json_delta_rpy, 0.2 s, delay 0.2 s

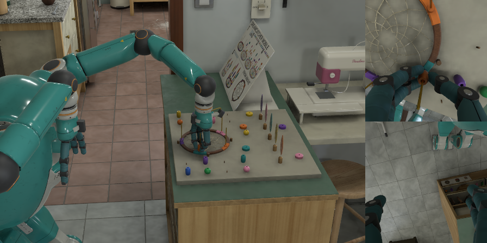R 262 -238 1055, 0 0 -100, 0 100 0, 126, tips 0 -75 146, 12 74 147, -12 74 147. L 586 170 882, -5 3 -100, 51 -86 -5, 5, tips 0 10 145, 12 -12 146, -12 -12 146. Base. Camera 674 -1415 1826, -8 88 -47, 100 9 -1

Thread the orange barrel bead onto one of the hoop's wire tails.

{"left": {"position": {"x": 0.1, "y": 0.0, "z": 16.7}, "grip": 0.09, "thumb": {"thumb_x": 0.0, "thumb_y": 3.8, "thumb_z": 1.2}, "index": {"index_x": 0.0, "index_y": -3.6, "index_z": 0.9}, "middle": {"middle_x": 0.0, "middle_y": -4.3, "middle_z": 0.2}}}
